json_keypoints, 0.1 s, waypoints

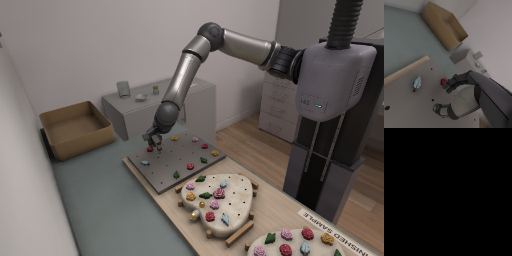R 528 -338 85, 0 0 -100, 2 -100 0, 33, tips 13 16 105, 20 62 105, 6 62 105, -8 34 56. Base. Camera 808 309 569, -49 -71 -51, -81 59 -5
{"arm": {"points": [528.6, -338.9, 205.5, 528.0, -311.8, 85.6, 528.8, -365.1, 85.4], "thumb": [12.9, 16.2, 104.6], "index": [20.0, 61.8, 105.2], "middle": [5.7, 62.3, 105.0], "ring": [-8.2, 34.1, 55.7]}, "base": [0.0, 0.0, 0.000]}

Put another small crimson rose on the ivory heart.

{"arm": {"points": [525.8, -393.1, 194.4, 529.1, -365.7, 74.5, 521.9, -419.2, 74.2], "thumb": [12.6, 15.4, 104.6], "index": [19.9, 61.5, 105.1], "middle": [5.6, 61.6, 105.0], "ring": [-8.2, 34.1, 55.8]}, "base": [-0.2, 0.0, 0.000]}
